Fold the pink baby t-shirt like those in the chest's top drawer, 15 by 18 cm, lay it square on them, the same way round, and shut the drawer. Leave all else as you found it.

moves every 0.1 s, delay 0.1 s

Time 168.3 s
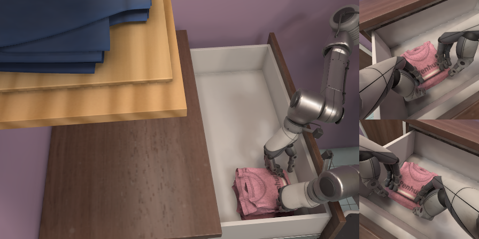C550 R583771426534591476407530481011t516536634i525565635m506563634r489566631e637705519 L586771402530591530595469501012t516464634i525435636m507436635r489436631e645735314

Lm500498501
Rm500504502 Lr500497501
Li501499500m500497501
Rm500505502
Rm500505503 Lr500497501
Li500499500m500497502
R501500500i500501501m500506503 L501500500
R501495500e495494501 L501494500m500496502r500497501
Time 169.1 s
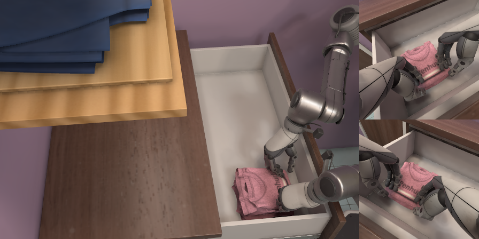C550 R583771426534591476407530481012t516536634i525565635m506564635r489566631e637705519 L586771402529591530595469501013t516465634i525435635m507436635r489435631e645735314

R501489500 L501489499500499500500i500499500
R501486500500500499500 L500486499r500498501
R501482500500501500500i500500499 L501482499500500501500m500499500r500500501e493494498
R501476501500500502500m500498499 L501476499500500503500i500501500m500502499r500502500e492493497
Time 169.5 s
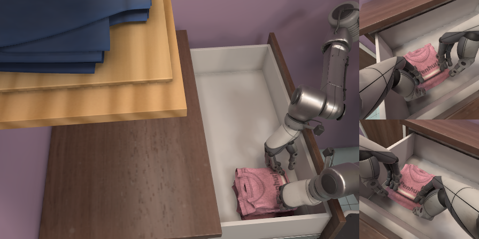C550 R583767426535591476407531481015t516536634i525566636m506569637r489566631e635702520 L586766402529591531595469502015t516464634i525434635m507432637r489432632e644735314

R501471502500500504500m500496498 L502471497500500504500r500502499e492493497
R501469502500500504500 L502469497500500504500m500502499
R501469503500500504500 L502469496500500505500
R500470504499500505500 L501470495499500505500
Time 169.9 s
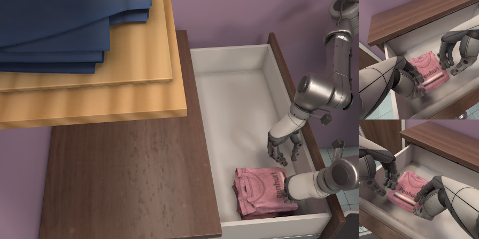C550 R583755427530592476405526482013t516536634i525565635m506566635r489566631e635698523 L586755401523592531597475502014t516465634i525435635m507434635r489434631e641732312

R500470506499500505500 L501470493499500504500
R501470507500500504500 L502470493499500504500
R501474506500500504500 L502475494500501504500
R501486502 L501486496
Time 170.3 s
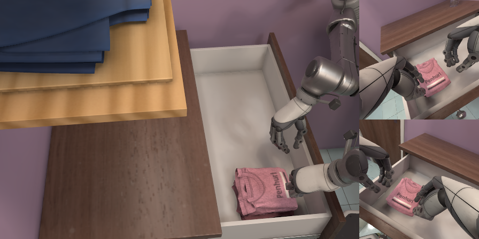C550 R583743430523594475403519482013t516536634i525565635m506565635r489566631e636692527 L586742398517594530598482502013t516465634i525435635m507434635r489434631e638730311

hold
hold
hold
hold
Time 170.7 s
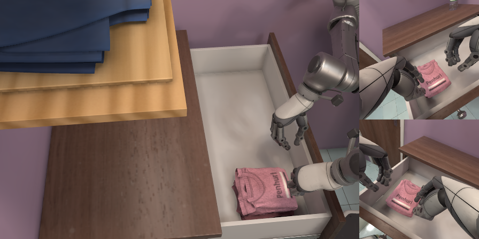C550 R583741430522594475403518482013t516536634i525565635m506565635r489566631e636691528 L586740397516594530598483501013t516465634i525435635m507434635r489434631e637729311

R500495511500499501500 L507496515502503504500
R498492523500499502500 L512494531505506507500e498504513
R498491529499500502500 L515492539506508509500
R498491529499500503500 L516493538506508509500
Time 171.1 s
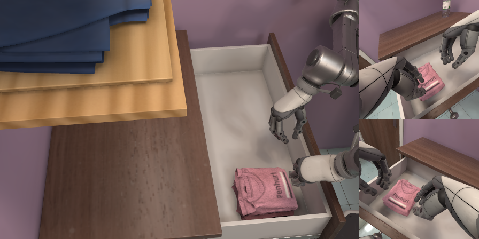C550 R582739436521595475403516481013t516536634i525565635m506565635r489566631e639688532 L589739406512594533599489495013t516465634i525435635m507434635r489434631e637730313

R497491529500499503500e516480519 L519496536506507509500
R496491530500499503500 L523499535506505509500
R495490531500499503500 L525500535506504510500
R495490531499499504500 L526501535505503510500e512512520
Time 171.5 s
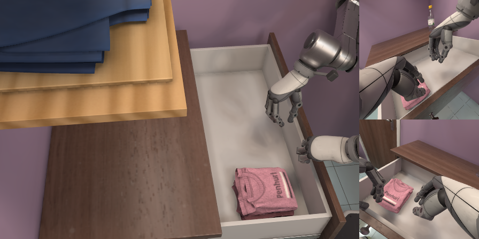C550 R580735449517595474403512480013t516536634i525565635m506565635r489566631e646680540 L597737422503592539599503486013t516465634i525435635m507434635r489434631e639734321

R495490530499499504500 L526503531504501511500
R496491529500499503500 L526506527503499513500
R496490527500499503500 L527507525502498513500
R495490527500499504500 L527509523501497513500e518511519
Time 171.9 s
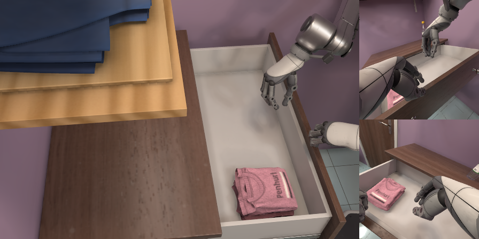C550 R577732462512596474403507478013t516536634i525565635m506565635r489566631e654672546 L607739435487589543597521486013t516465634i525435635m507434635r489434631e646739330

R495490527500499504500 L523515519500496513500
R496490526500499504500 L519522514500495513500
R496490525500499504500 L517525512500494512500
R496490524500499503500 L515526510499493512500e517507512
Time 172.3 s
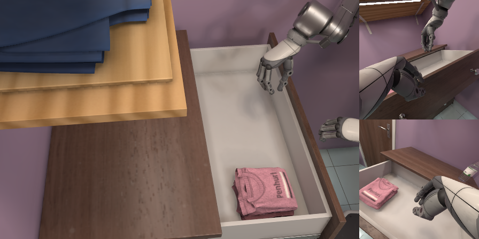C550 R575728474507596474403501476013t516536634i525565635m506565635r489566631e661665551 L615746443467585542592539492013t516465634i525435635m507434635r489434631e655744337

R496490523499499503500 L511526507499493513500e512505510
R496490520499499504500 L507527502499493514500e510504507
R496491519500499504500 L505527500499493514500e509503508
R496491518500499503500 L503527500498493514500e508502511
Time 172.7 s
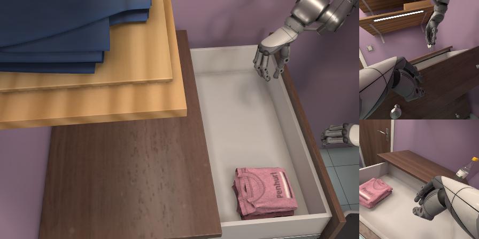C550 R572724484503596473403495475013t516536634i525565635m506565635r489566631e667659553 L618757446447577535582557501013t516465634i525435635m507434635r489434631e661747341

R497491515500499503500 L498524499498493514500e505501513
R497492513500499503500 L493521499499492513500e501500515
R497493511500499502500 L490520499499493513500
R497494509500499502500 L490519499499493512500
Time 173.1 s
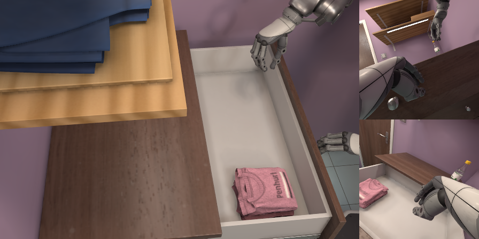C550 R570721490499596472404491473013t516536634i525565635m506565635r489566631e670654554 L616767445429565527568572508013t516465634i525435635m507434635r489434631e664747346

R499495505 L494511498499496508500
L499503499
hold
hold
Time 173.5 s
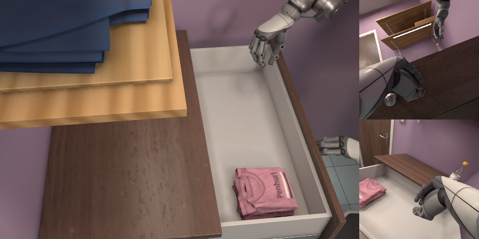C550 R570720493498596472404490472013t516536634i525565635m506565635r489566631e670652554 L613771445421557523560579510013t516465634i525435635m507434635r489434631e664747351

hold
hold
R501500498 L500499499
L500499498
hold
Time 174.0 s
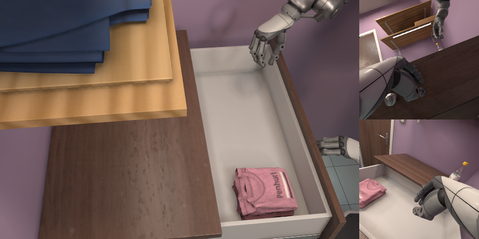C550 R569720493498596472404490472013t516536634i525565635m506565635r489566631e670652554 L613771445422558523561579510013t516465634i525435635m507434635r489434631e664747351

hold
hold
L499500499
L496499499
L494499498
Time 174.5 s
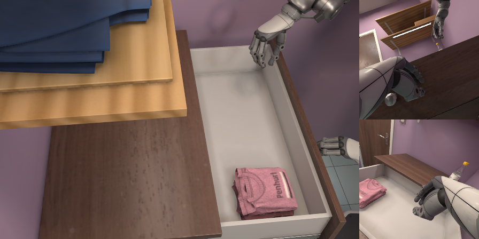C550 R570720492498596472404490472013t516536634i525565635m506565635r489566631e670652554 L613771445422558523561579510013t516465634i525435635m507434635r489434631e663747350

L493499498
L492499498
L492499498
L488500498
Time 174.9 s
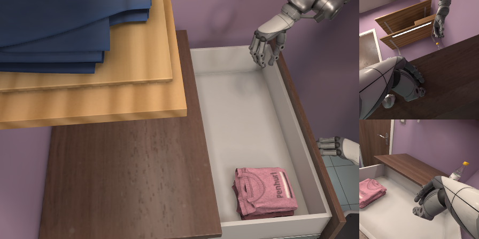C550 R570720492498596472404490472013t516536634i525565635m506565635r489566631e670652554 L610770445422558523561579510012t516465634i525435635m507436634r489435631e662747350

L484500498
L480500497m500497502
L478500497m500496502
L474500496r500498501
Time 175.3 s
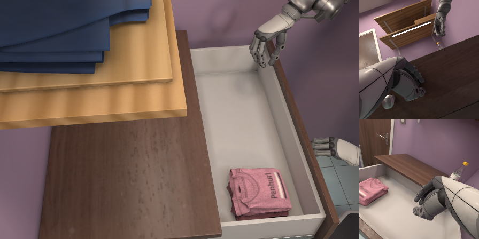C550 R570720492498596472404490472013t516536634i525565635m506565635r489566631e670653554 L604770444421557522560579510012t516465634i525435635m507437634r489435631e659746350

L472500496m500496502
L470500496m500495502e482493500
L470500496e481492500
L469499495e483492500
